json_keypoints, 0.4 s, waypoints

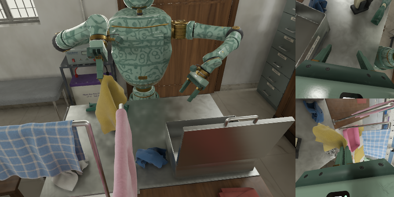R 650 -149 390, 70 3 -71, 71 4 70, 3. L 479 223 166, 19 -58 -79, -96 -28 -3, 80. Base. Camera 1322 26 769, -81 0 -59, 2 100 -3
{"right": {"points": [565.9, -153.1, 475.1, 642.0, -149.4, 381.7, 658.4, -148.5, 398.0]}, "left": {"points": [455.7, 292.3, 260.4, 431.3, 208.5, 164.2, 526.9, 236.8, 167.0]}, "base": [0.0, 0.0, 0.000]}

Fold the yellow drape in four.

{"right": {"points": [534.3, -110.1, 516.1, 619.9, -109.7, 431.2, 635.3, -109.7, 450.2]}, "left": {"points": [444.0, 303.0, 266.6, 428.6, 203.4, 184.5, 521.9, 238.7, 184.8]}, "base": [0.1, 0.0, 0.000]}
